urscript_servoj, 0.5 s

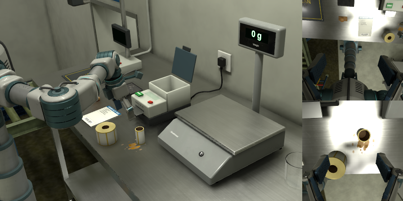R joints 98 77 -97 124 -96 82 -132, 414 -356 127, 18 0 -98, -2 -100 0, 88. L joints 149 -1 -125 58 -26 99 -134, 453 -13 474, 0 0 -100, 0 -100 0, 96. Torso joints 407. Camera -101 -1404 783, 46 76 -47, 83 -55 -8
servoj([1.7189, 1.3455, -1.6870, 2.1565, -1.6815, 1.4396, -2.3038]) # right
rq_move(22) # right
servoj([2.5923, -0.0180, -2.1893, 1.0195, -0.4497, 1.7350, -2.3459]) # left
rq_move(0) # left
set_torso([0.407])

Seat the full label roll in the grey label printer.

servoj([1.6991, 1.3405, -1.6651, 2.4319, -1.7090, 1.4830, -2.0335]) # right
rq_move(0) # right
servoj([2.5909, -0.0202, -2.1895, 1.0159, -0.4502, 1.7356, -2.3465]) # left
